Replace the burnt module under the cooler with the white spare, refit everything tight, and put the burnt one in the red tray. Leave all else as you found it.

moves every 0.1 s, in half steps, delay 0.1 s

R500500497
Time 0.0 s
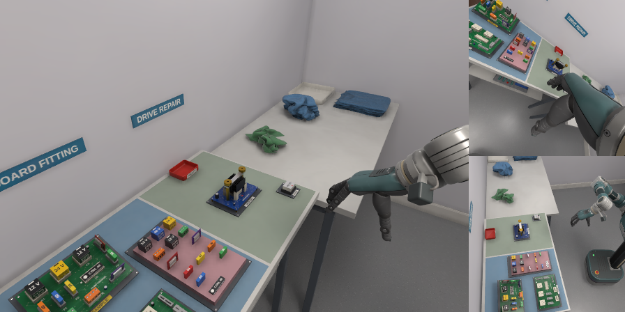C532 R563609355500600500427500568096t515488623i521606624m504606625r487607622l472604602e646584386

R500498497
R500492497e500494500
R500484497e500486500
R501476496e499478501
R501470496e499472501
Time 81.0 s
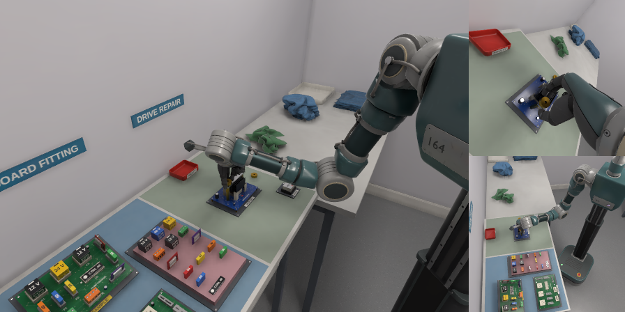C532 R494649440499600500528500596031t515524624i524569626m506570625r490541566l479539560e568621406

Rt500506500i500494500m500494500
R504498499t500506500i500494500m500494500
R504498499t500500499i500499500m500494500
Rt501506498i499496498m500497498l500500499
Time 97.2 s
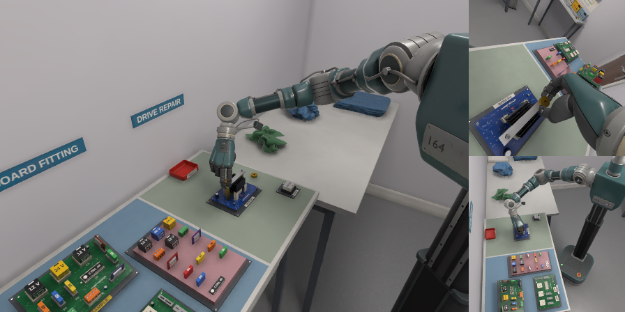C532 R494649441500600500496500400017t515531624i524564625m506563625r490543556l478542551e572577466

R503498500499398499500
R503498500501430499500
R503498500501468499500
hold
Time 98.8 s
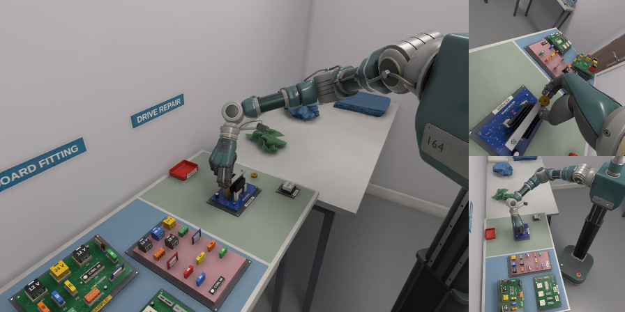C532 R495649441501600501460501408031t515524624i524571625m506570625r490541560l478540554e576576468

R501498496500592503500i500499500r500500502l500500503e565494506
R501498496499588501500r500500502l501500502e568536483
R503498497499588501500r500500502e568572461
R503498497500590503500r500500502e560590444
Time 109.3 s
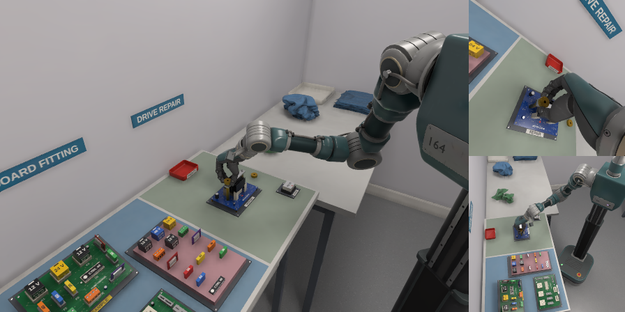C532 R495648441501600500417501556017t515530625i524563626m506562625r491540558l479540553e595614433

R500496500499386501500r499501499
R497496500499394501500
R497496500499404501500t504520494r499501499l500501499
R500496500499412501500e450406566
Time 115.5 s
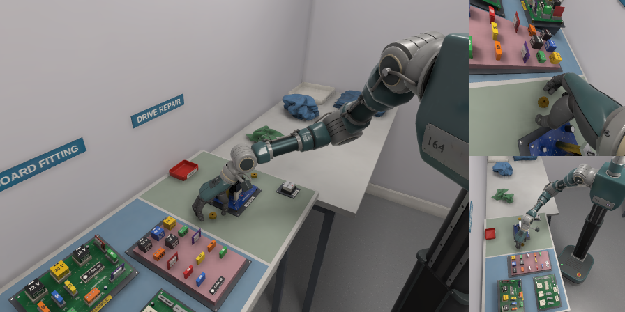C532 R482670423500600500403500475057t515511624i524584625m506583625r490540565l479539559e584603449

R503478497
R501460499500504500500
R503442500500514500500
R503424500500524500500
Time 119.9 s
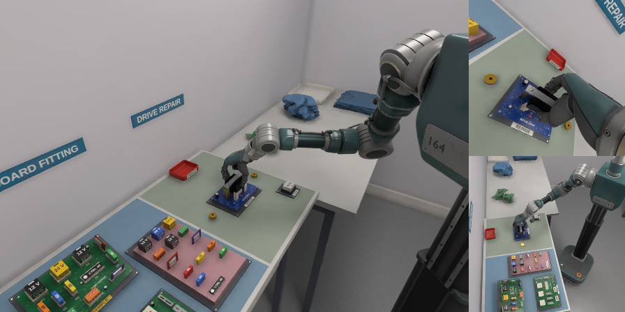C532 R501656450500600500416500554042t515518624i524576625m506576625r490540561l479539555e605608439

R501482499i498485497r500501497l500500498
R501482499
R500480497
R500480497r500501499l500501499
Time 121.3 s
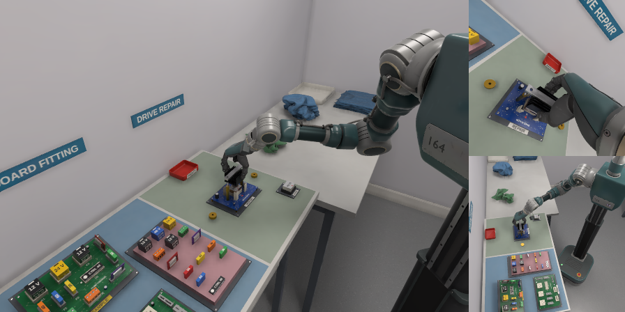C532 R501648450500600500416500554042t515519624i524576625m506576625r490543556l478542551e605607441

R538526473e538500485
R548532469
R557540464501498501500
R561544459
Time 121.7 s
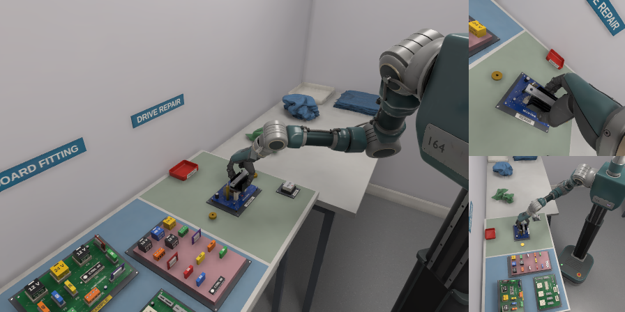C532 R507653446500600500416500554042t515519624i524576625m506576625r490543556l478542551e612607438

R565546458500498500500
R562552461
R547536468
R538528473
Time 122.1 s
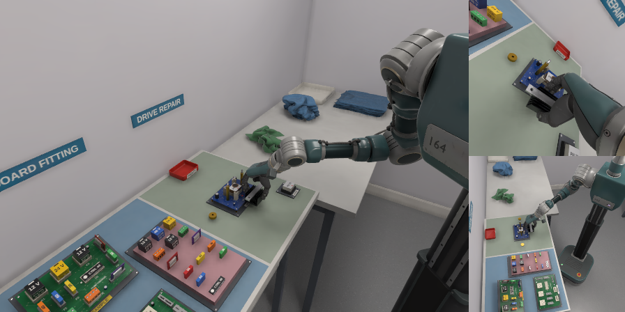C532 R519662438499600500415499553042t515518624i523576625m506576625r490543556l478542551e624607429

R528518480499498499500
R520512486
R513510490t501529492
R511508492
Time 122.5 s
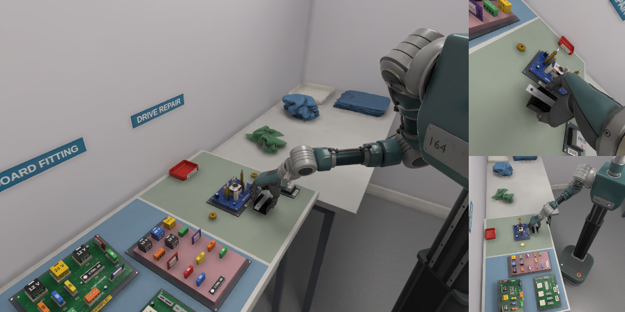C532 R526667434500600500415500552042t515518624i523576625m506576625r490543556l478542551e630606425

R507504493
hold
hold
hold
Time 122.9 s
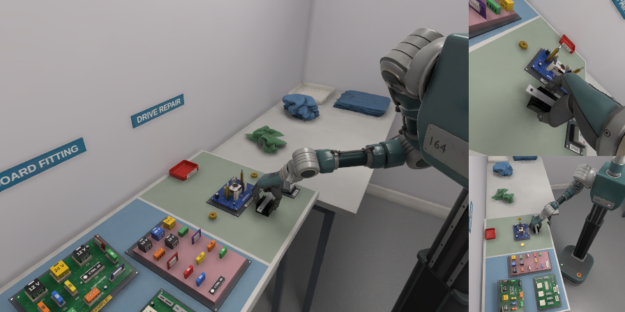C532 R527668433500600500415500552042t514519624i523576625m506576625r490543556l478542551e631606423

hold
Rt501515497i499492499m500492498
R500502497501500501500t499500500i500499500m500499500
Rt500499500i500501500m500501500
Rt500499500i500502500m500502500
Rt500499500i500502500m500502500
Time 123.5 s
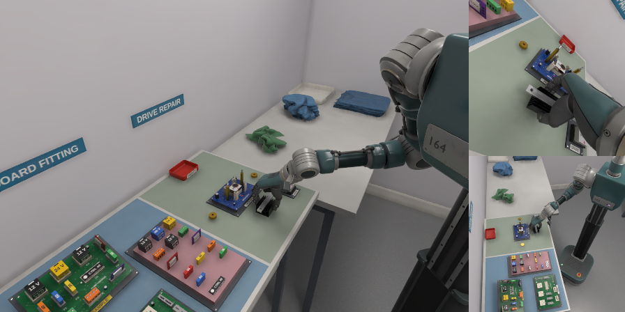C532 R527668433499600500415499552045t513516624i523577626m506577626r490543556l478542551e631606423

Rt500498500i500503500m500502500
Rt501492500i500506500m500506500r500498504l501498502
Rt501494500i500504500m500505500r500499503l500499503
Rr500498506l501498505
Rt501500500r500499504l500499504
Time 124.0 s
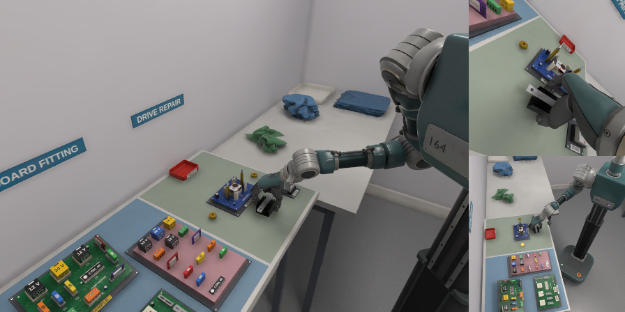C532 R527668433499600500415499552057t514510624i524583626m506583626r490542558l478541553e631606423

R500492500r500500504
R499480499r500500502l500500502
R499466499501500499500r500500502
R500456497r500500502l501500502e500490520
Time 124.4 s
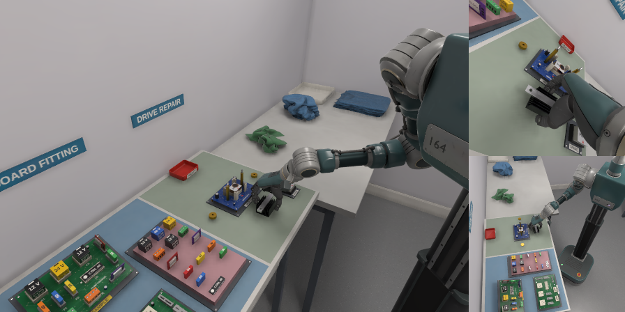C532 R527666433499600500415499552058t515510624i524583626m506584626r490541563l478540557e631606423

R491444503504500499500r500500502e490492527
R477434511506502497500r500499501
R453442524509502494500r500499501
R429466539510502493500
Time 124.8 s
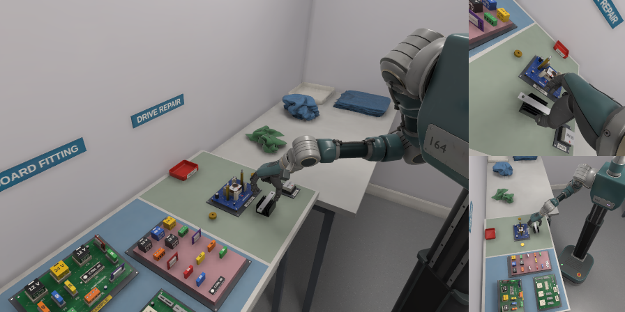C532 R525655434500600502415499552058t515510624i524583626m506584626r490541566l479540559e629605428

R413488549511502492500l500499501
R411498552511502492500
R422512546511500494500
R440534536510500496500
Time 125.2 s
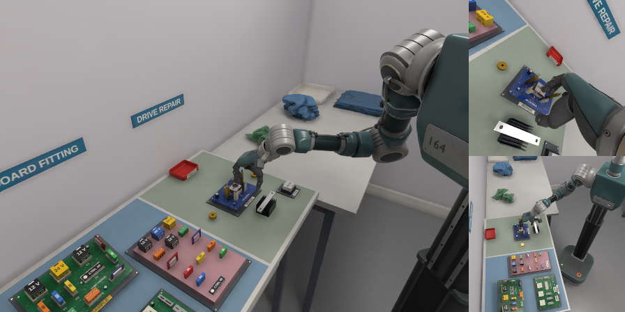C532 R510651444506599510415500553058t515510624i524583626m506584626r490540566l479539560e611609435

R463546522507500496500
R483542508e477506500
R497534500e494502497
R503526497501500501500e501502496
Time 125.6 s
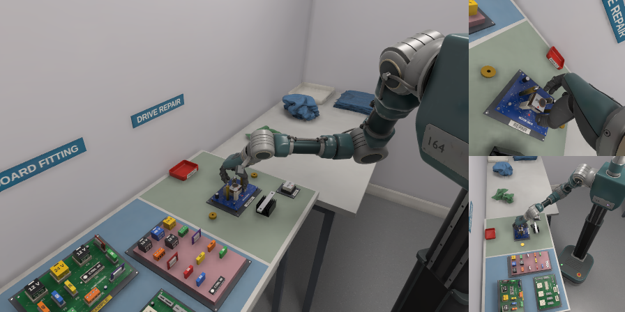C532 R500659450510599514415500553058t515510624i524583626m506584626r490540566l478539560e600611436

R503518497
R503510497
hold
hold
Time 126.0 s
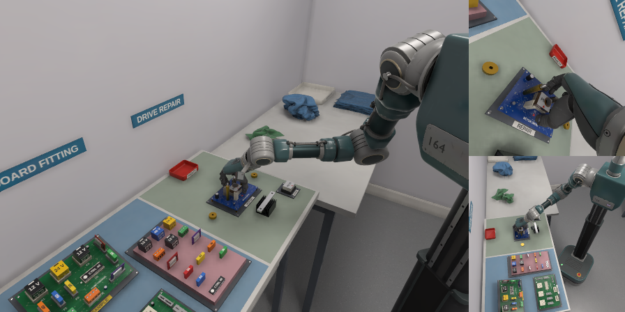C532 R500663450509598515415500553058t515510624i524583626m506584626r490540566l478539560e601611435

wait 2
Rt500505500i500495500m501495500
hold
Rt500505500i500495500m500495500
Rt500504500i500495500m500494500
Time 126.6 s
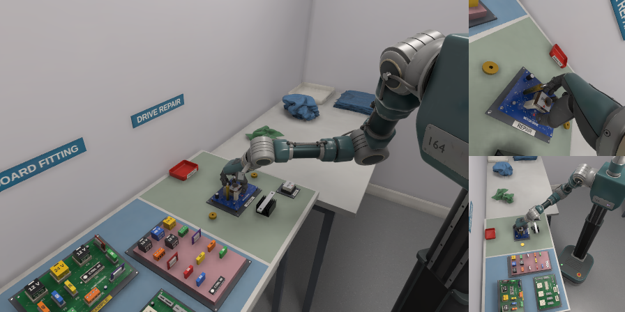C532 R501663450509598515415500553049t515514624i523578626m507579626r490540566l478539560e601611435

Rt500504500i500495500m500494500
Rt500504500i500494500m500494500
Rt500504500i500494500m500494500
Rt500504500i500494500m500494500
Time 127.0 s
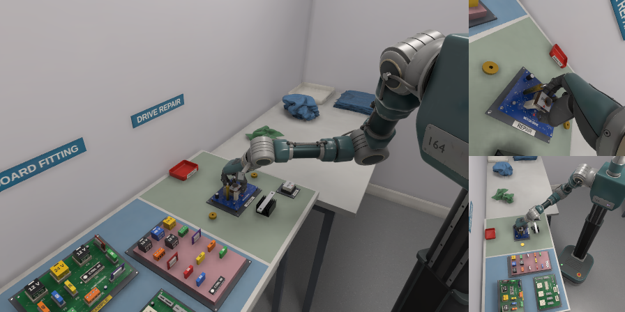C532 R501663450509598515415500553038t515519624i523572626m506572626r490540566l478539560e601611435

Rt500504500i500494500m500494500
Rt500504500i500499500m500499500
Rt500505500
Rt500505500i500501499m500501499
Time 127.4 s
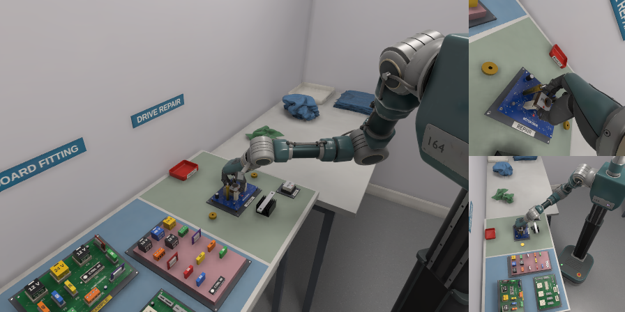C532 R500663450509598515415500553030t515523625i524569626m507569626r490540566l478539560e601611435

Rt500507499i500494499m500494498
Rt502522493i498484496m499485495r500500498l501501498
Rt504536485i497477493m499478491r500500497
Rt505541480i497475491m499477489r500500497l501500497
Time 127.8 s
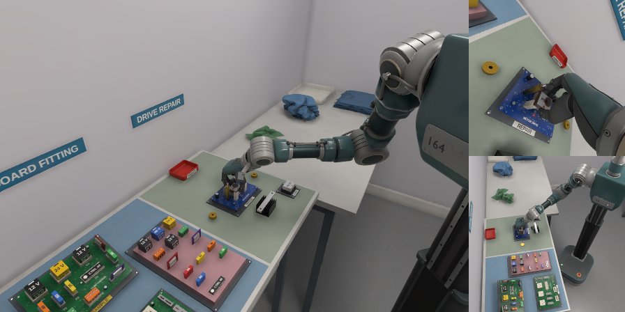C532 R500663450509598515415500553026t515526624i524568626m506568625r490540565l479539559e601611435

Rt505542480i497475491m499477490r500500497l501500497
R501496499r500500497
R500492497r500500497l500500498
R500490497r500500497l500500498
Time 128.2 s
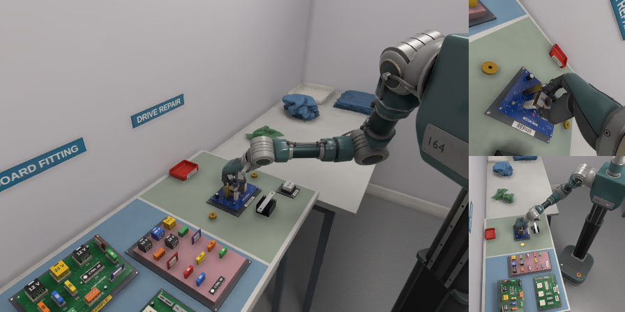C532 R501663450509598515416500554025t516527624i524567626m508567625r490540561l479539555e601611435

R500488497
R501484496m497477489r500501497l500501498
R501482496
R501480496
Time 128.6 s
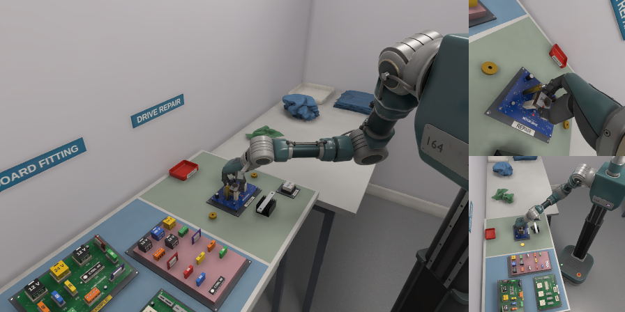C532 R501663450510598515416500554025t516527624i524567626m508567626r490540558l479540553e601611436

R503476497r499501499l500501499
R503474497
R501474496
R501490499r500501499l500501499
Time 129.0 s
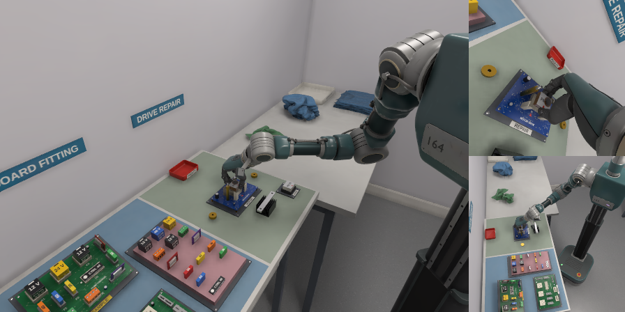C532 R501659450509598515415499553025t516527624i524567626m508567626r490541557l478541552e601611436

R499490501
R500486500
R501482499
R501482499
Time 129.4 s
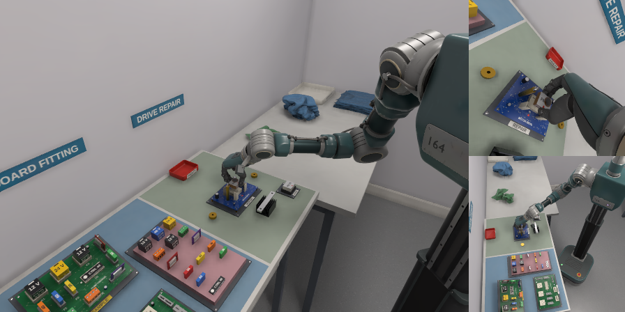C532 R500657450509599515415500553025t516527624i524567626m508567626r490542556l478542551e601610437

R501486499
hold
hold
hold
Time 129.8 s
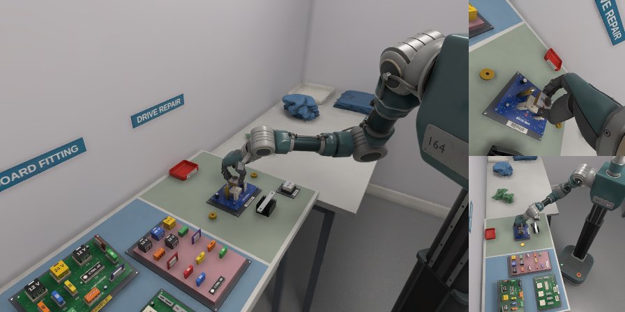C532 R500655450509598515415500553025t516527624i524567626m508567626r490542556l478542551e600610437

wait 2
R501480499t505538483i497478492m497479491r500501500
R499462501t505535485i497480493m497480492
R482444513t504533486i497481493m497482492
R460442528t504532487i496482494m498483493
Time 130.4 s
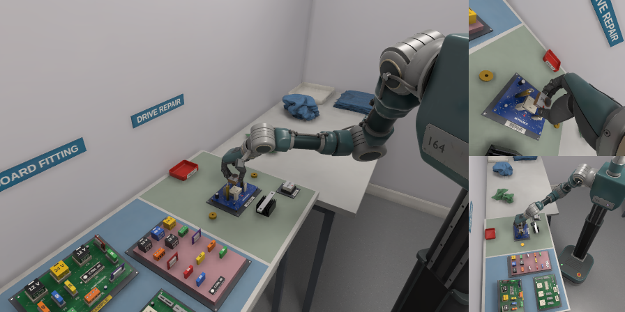C532 R500651450509598515415500553025t516526624i525567626m507567626r490543556l478542551e600610438

R436456543t503532488m499484494
R422480555t503531488i498483495m499485494
R415494559t503530489
R415496559i498483495m500486494
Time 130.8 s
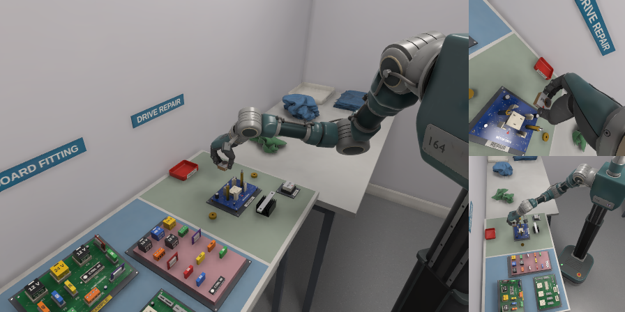C532 R489643459509598515415500553026t517526624i523567626m506566626r490543556l478542551e588607443

R416498557
R416498560t502529489
R416498560i498484495
R416498560501498501500t501529490
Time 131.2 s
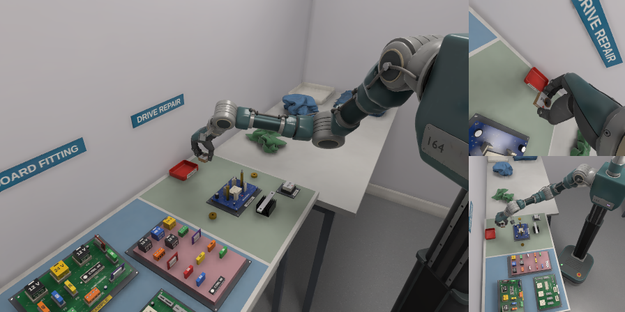C532 R471643471510598515415500553026t517526624i524567626m507566626r490543556l478542551e570603446

R419510557
R426524553
R446550536
R470568521
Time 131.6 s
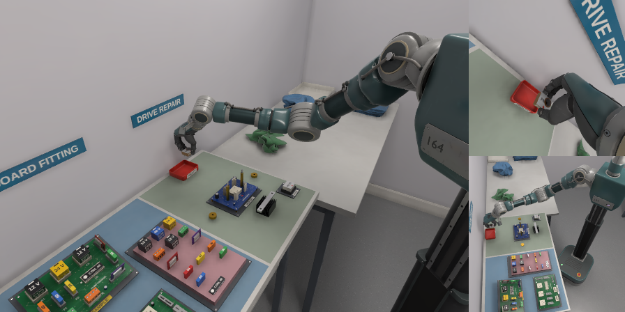C532 R454645483510598515415501553026t516525624i524567626m507566626r490543556l478542551e551596444

R490568507500498500500
R500550500
R504526496
hold
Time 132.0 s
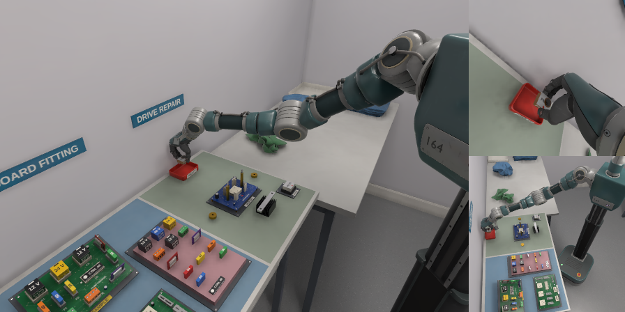C532 R449657487510598514415501552026t516525624i524567626m507566626r490543556l478542551e543593440

R504500496501500501500
hold
hold
hold
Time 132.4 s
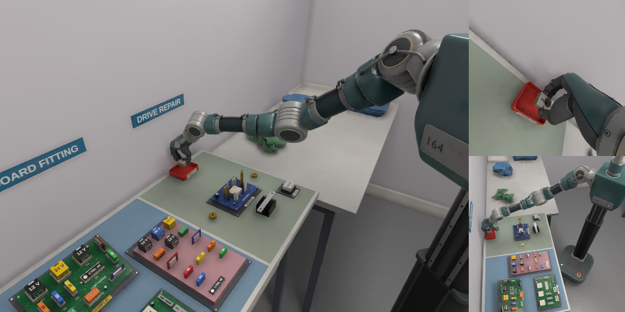C532 R449659487509598515415500552026t516525624i524567626m507566626r490543556l478542551e543594439

hold
hold
R506494497
hold
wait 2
